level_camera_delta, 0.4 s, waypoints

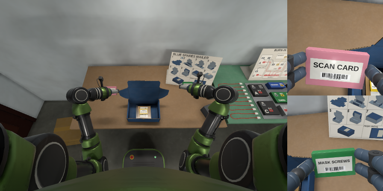R 263 569 397, 0 71 71, 100 0 0, 55, tips 0 -38 145, 12 35 146, -12 34 146. L -214 616 390, 0 79 62, 100 0 1, 80, tips 0 50 145, 12 -47 147, -12 -47 147. Base. Head 0 60. Camera 1770, 0 87 50, 100 0 0

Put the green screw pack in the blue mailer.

R500500501500500500485t500512499i500491499m500490499 L617618490467500499485t500486500i500512500m500511500 B500500500
